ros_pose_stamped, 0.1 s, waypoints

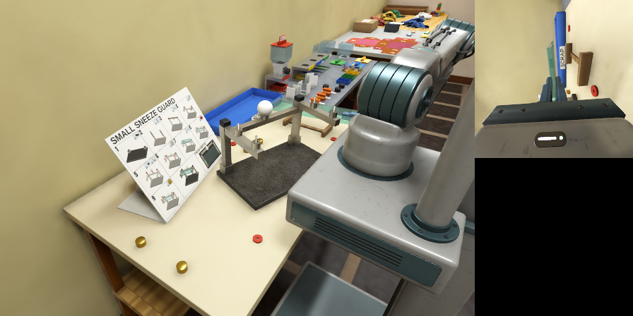R 279 -479 97, 100 7 -5, -5 -1 -100, 5. Base. Camera -33 638 630, 51 -65 -56, -80 -61 -2
pose: {position: {x: 0.2791, y: -0.4794, z: 0.0972}, orientation: {x: -0.532, y: 0.493, z: -0.471, w: 0.503}}
gripper: {position: 0.0055}
base: {forward: 0.0000, left: 0.0000, turn_left: 0.000}

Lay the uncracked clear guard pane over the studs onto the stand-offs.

pose: {position: {x: 0.2789, y: -0.4755, z: 0.1656}, orientation: {x: -0.558, y: 0.433, z: -0.437, w: 0.557}}
gripper: {position: 0.0000}
base: {forward: 0.0000, left: 0.0000, turn_left: -0.001}
